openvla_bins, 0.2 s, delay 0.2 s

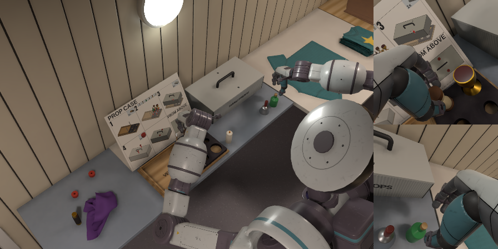R 475 -192 1846, -2 60 80, -19 -79 59, 53, tips 21 21 154, 30 95 155, 6 94 154. L 4 35 1693, -1 62 78, 54 66 -52, 28, tips 22 -33 153, 30 -82 154, 5 -81 154. Base. Camera 2230, 0 -64 -77

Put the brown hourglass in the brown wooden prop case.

128 128 128 128 128 128 114 128 128 128 128 128 128 128 128 128 128 130 131 128 128 128 29 128 128 128 128 128 128 128 128 128 128 128 128
